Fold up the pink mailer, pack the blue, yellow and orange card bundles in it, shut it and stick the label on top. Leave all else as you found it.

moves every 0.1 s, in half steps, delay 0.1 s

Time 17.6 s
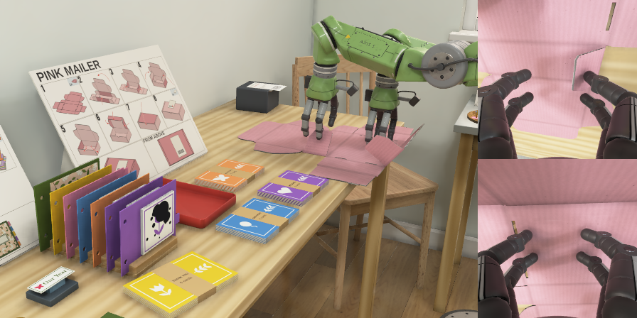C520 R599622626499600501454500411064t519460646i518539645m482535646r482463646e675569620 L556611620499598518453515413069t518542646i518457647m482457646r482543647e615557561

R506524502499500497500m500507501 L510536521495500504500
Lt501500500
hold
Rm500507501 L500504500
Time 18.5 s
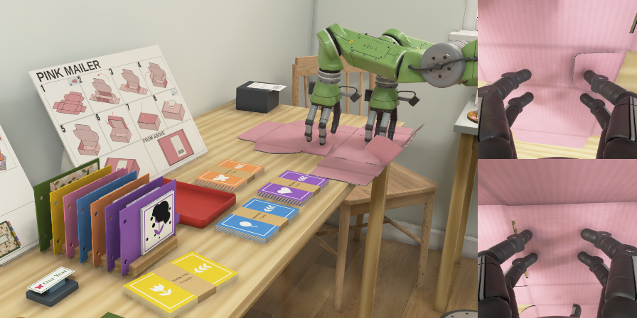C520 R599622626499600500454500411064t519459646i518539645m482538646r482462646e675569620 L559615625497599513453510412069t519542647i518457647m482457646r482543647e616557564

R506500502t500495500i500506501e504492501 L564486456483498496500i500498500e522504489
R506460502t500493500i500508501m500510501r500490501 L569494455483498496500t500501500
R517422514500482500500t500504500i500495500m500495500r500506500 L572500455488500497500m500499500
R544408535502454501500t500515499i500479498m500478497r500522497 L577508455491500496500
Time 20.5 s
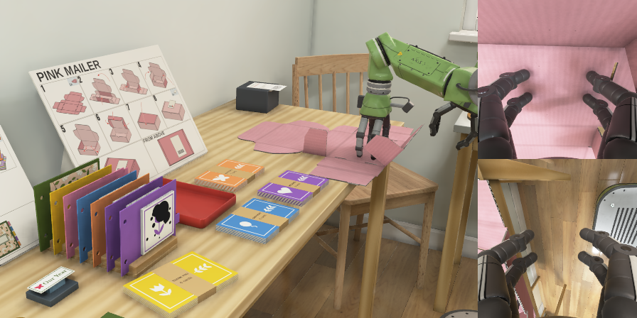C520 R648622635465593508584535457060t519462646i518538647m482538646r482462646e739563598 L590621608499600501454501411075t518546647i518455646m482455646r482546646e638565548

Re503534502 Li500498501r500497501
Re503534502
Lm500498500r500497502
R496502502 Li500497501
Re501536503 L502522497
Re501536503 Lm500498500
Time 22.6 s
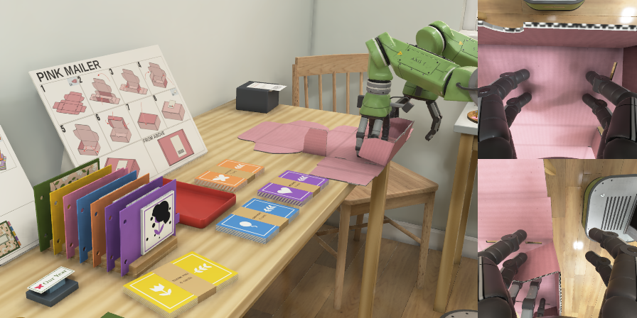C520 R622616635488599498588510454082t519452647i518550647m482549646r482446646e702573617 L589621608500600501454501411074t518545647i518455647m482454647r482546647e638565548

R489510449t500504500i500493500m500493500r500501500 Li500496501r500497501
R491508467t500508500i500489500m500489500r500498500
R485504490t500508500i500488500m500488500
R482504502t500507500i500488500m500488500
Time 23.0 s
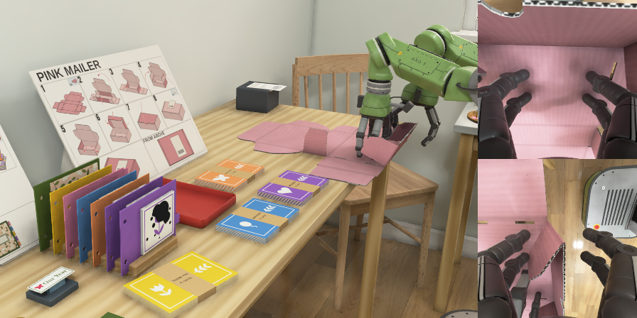C520 R618618625488599498588510454066t519459647i518540647m482540647r482449646e700574618 L589621608499600501454501411074t518545647i518455647m482454647r482546647e638565548

R479502505t500510500i500488500m500488500
R482502505t500512500i500488500m500488500
R484500506t500512500i500488500m500488500
Rt500512500i500487500m500488500e486514503 Li500495500
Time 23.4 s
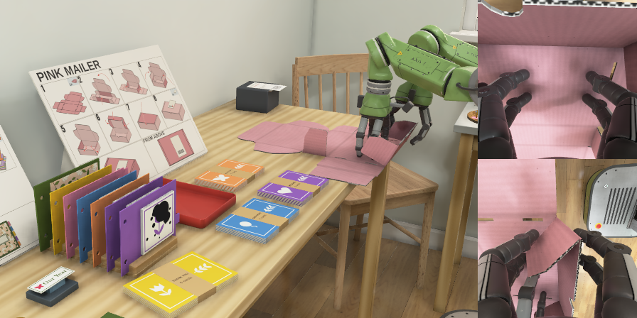C520 R615618625488599497588510454044t519468647i518528647m482528647r482448646e696574618 L589621608499600501454501411074t518545647i518455647m482454647r482546647e638565548

R496498502t500493500i500507500m500508500r500517500
R493482503t500483500i500519500m500519500r500512501
R489460505t500475499i500525499m500527499r500507500 L502522497498500499500
R489436505t500480498i500516499m500516499r500499500
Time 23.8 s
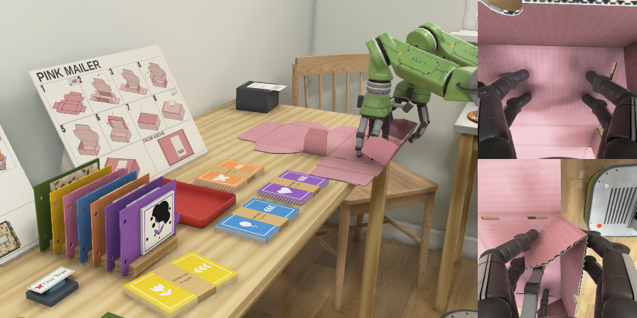C520 R614617626488599497588510454044t519468647i518527647m482528647r482458647e695575618 L589621608499600501454500411075t518545647i518454646m482454647r482545647e638565548

R490422510498504499500t500493499m500507499 Li500496501
R486436541492518497500t500503500i500502500 Lm500501500
R481462574487536498500t500507501m500499500
R474480584482548498500
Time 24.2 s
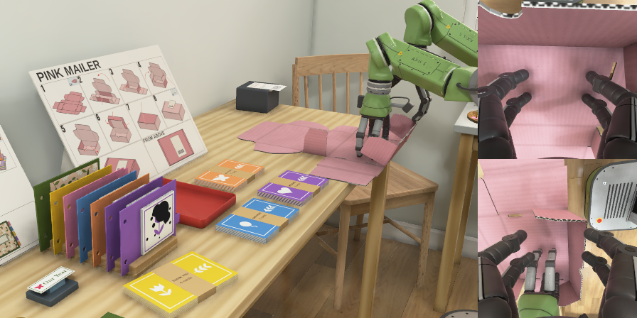C520 R611602632488599495584507446074t519453646i518543646m482544646r482458647e689569620 L589621608499600501454500411075t518545647i518454646m482454647r482545647e638565548

R468488575481554496500
R462494563481560496500
R458500554478564497500
R455504549477566499500
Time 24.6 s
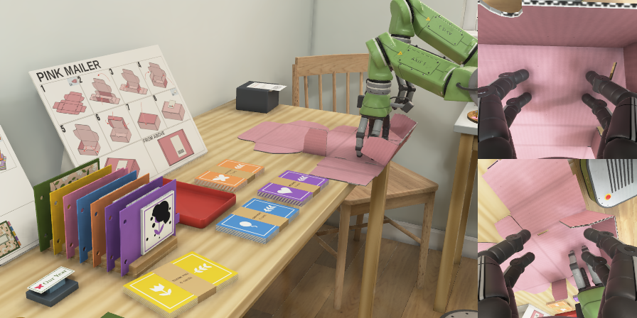C520 R604600646486598485555495417070t519457647i518543647m482543646r482458647e679568626 L589621608499600501454500411075t518545647i518454646m482454646r482545647e638565548

R454504546477568499500 L504522498500500500500m500502500
R454504546478568497500 L505522496503500509500
R454504546478566497500e470504533 L506522495508500520500i500497501m500501500e516514484
R455506544477566499500 L506522495512500525500r500498500
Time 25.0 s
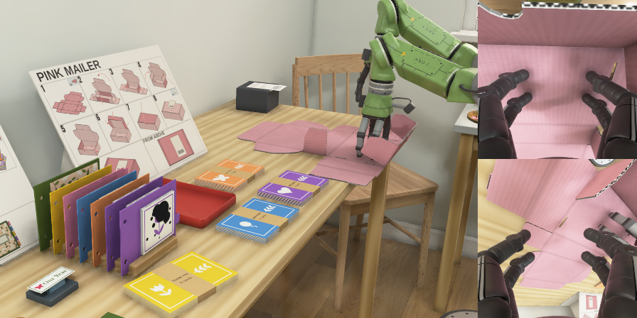C520 R595600656479595477510479403070t519457647i518543647m482543646r482458647e670570633 L590621608495600503454500411075t518545647i518454646m482455646r482545647e639566547

R456510543479564498500 L506522495512500528500m500499500
R459526539484552499500e488504514 L503524495509500518500i500496502e528532466
R460544533488538499500 L501524496503500507500
R463566526493522500500 Lt500501500
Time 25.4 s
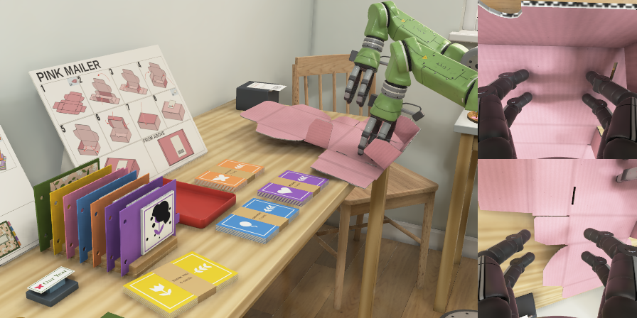C520 R587603663471592474473466410070t519457647i518543647m482543646r482458647e664570639 L590621607480597511454500411075t518545646i518454646m482455646r482546646e646569539

R466576518496512502500 Lt500501500
R473556496501504503500
R479522474
R482504463 L499524497i500496502
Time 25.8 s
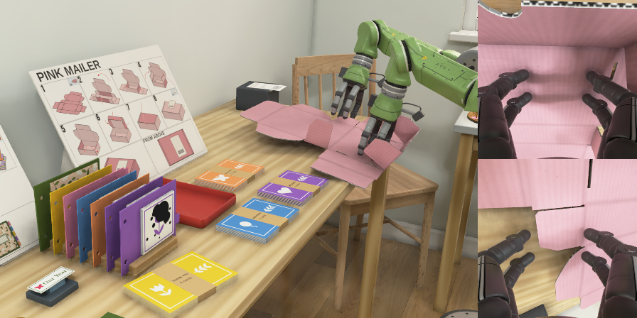C520 R579616666468591474463463415070t519457647i518543647m482543646r482458647e662572641 L590621607481597511454501411075t518545646i518455646m482455646r482546646e646570538

R483500464
R488488475502500497500 L498524499497500498500
R494476484503502495500 L498524499495500494500i500496502
R492470480506502492500t500506500 L498524499491500492500t500500501r500497501
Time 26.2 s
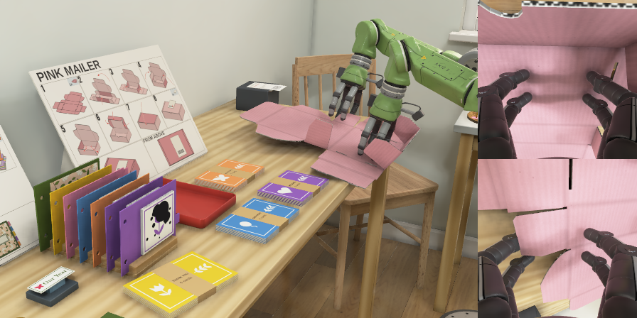C520 R577614660469592476462465414075t519452646i518543647m482543646r482458647e662572638 L590621608482598511454501411075t519546646i518455646m482455646r482546646e646570539

R488472472508502488500t500507500 L497524498491500489500
R478478465509502487500 L497524498490500486500
R470488462509502487500t500505500 L497526498489500485500i500495502
R462498460509502487500 L498526499489500485500r500497501
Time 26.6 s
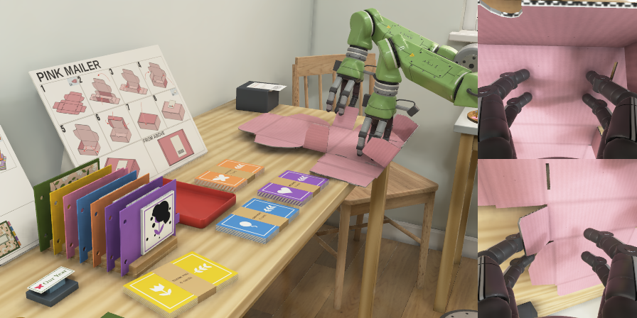C520 R575609656475595481459472413070t519457646i518543647m482543646r482458647e658570636 L590621608490599506454501411074t519545647i518455647m482455646r482546647e642568543

R461510459509500487500 L499524497490500486500i500495501
R462512457508500491500
R466514455509500494500
R471520458508502496500t499501500 L505524496497500501500t500500499
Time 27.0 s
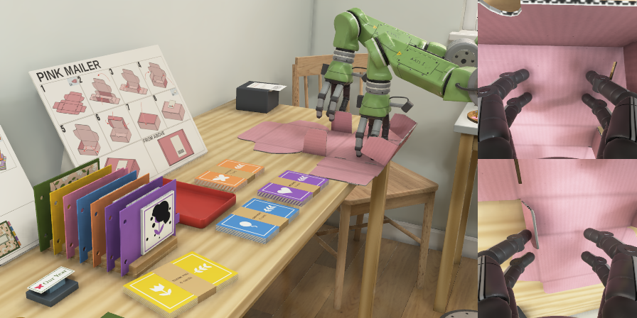C520 R567610646484598488456482412069t519459646i518543647m482543646r482458647e649566633 L589621608500600501454501411075t519546647i518454647m482455646r482545646e638565548

R474530463507502497500
R480540469507500497500t499500501
R485542475507500497500
R493528485
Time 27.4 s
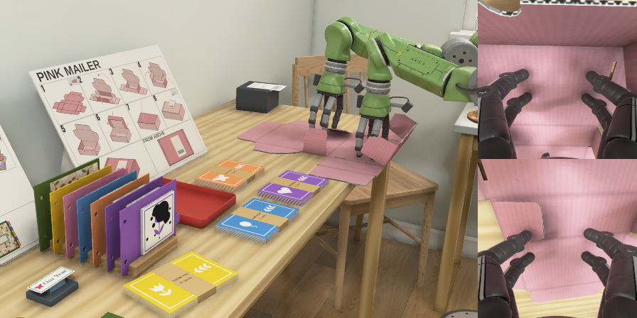C520 R562617638487599494455489411069t518458647i518543647m482543646r482458647e645565629 L589621608500600501454501411075t519545646i518454647m482455646r482545647e638565548

R498510496t501500500
Lr500499501
Li500496500
R502506504t500503500i500497500m500497501r500503500
R509492518496500502500t500508500i500492500m500491501r500508500
